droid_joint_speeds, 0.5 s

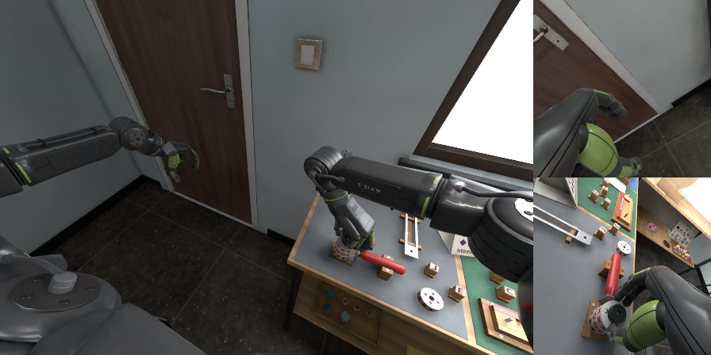R joints 90 -3 -103 69 -88 114 -4, 454 -19 80, 0 0 -100, -25 -97 0, 34, tips 15 22 124, 24 71 125, 6 71 125, -10 40 66, -21 38 59. L joints 40 92 -49 98 85 -44 9, 450 509 105, 0 -1 -100, -100 1 0, 60, tips 15 -9 125, 24 -84 125, 6 -84 126, -10 -40 66, -22 -39 59. Torso joints 386. Base. Camera 97 40 559, 66 33 -67, 44 -90 0

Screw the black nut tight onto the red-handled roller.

[-0.01, 0.01, 0.01, 0.01, 0.03, 0.00, 0.08, 0.75, 0.000, 0.012, 0.000, 0.000, -0.008, 0.000, 0.000, -0.008, 0.000, 0.000, 0.000, 0.000, 0.000, 0.000, 0.000, 0.00, 0.00, 0.00, 0.00, 0.00, 0.00, 0.00, 0.37, 0.000, 0.000, 0.000, 0.000, 0.000, 0.000, 0.000, 0.000, 0.000, 0.000, 0.000, 0.000, 0.000, 0.000, 0.000, 0.000, 0.000, 0.000, 0.000]
